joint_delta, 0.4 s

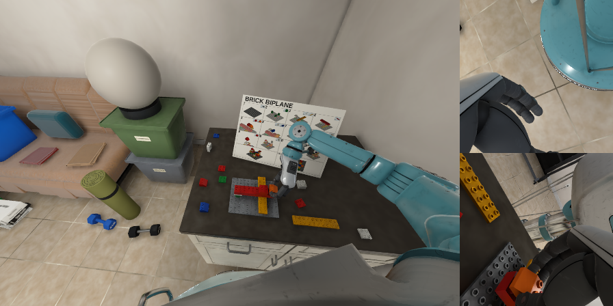R joints 41 51 -48 92 102 -98 -134, 354 -255 989, 13 35 -93, -94 35 0, 25, tips 16 27 124, 21 67 125, 4 68 125. L joints -16 6 -7 29 0 -16 7, -75 280 557, -69 6 -72, -73 -3 69, 52, tips 15 -13 124, 21 -80 125, 4 -80 125. Torso joints 443. Base. Head -14 47. Camera 108 -20 1500, 66 -17 -73, -25 -97 0

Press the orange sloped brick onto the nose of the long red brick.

R502489495494493500499485t503534486i499476491m500488496 L500500500500499500500500t499500500i500500500m500500500 B500500500
